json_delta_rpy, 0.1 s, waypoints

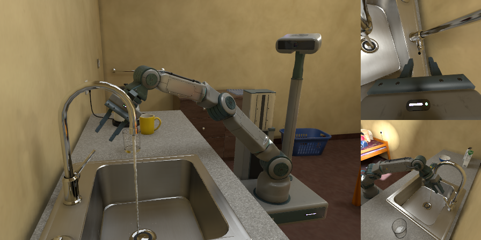R 199 -713 1093, 18 -62 -76, -8 -78 62, 40. Camera 1000 -637 1366, -94 20 -28, 20 98 1

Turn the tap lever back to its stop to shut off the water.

{"arm": {"position": {"x": 1.9, "y": -4.9, "z": -4.5}, "rotation": {"roll": -0.9, "pitch": 2.2, "yaw": 3.1}}}
